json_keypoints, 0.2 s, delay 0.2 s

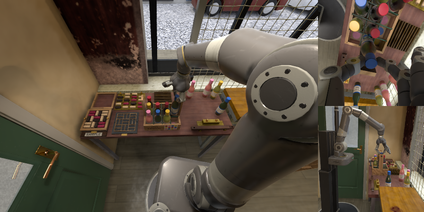R 498 150 1130, 9 5 -99, 88 46 10, 20, tips 0 -23 175, 30 102 174, 0 20 177, -30 94 176. Base. Camera 13 170 1664, 59 11 -80, 18 -98 0
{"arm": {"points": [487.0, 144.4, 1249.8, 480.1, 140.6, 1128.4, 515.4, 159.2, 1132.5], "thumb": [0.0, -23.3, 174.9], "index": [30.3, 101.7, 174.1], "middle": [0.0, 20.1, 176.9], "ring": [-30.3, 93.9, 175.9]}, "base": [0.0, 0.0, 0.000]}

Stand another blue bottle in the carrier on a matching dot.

{"arm": {"points": [486.9, 144.6, 1207.2, 486.7, 144.2, 1086.6, 509.1, 156.1, 1089.2], "thumb": [0.0, 10.3, 158.0], "index": [30.3, 107.7, 169.8], "middle": [0.0, -29.9, 146.0], "ring": [-30.3, 94.0, 175.8]}}
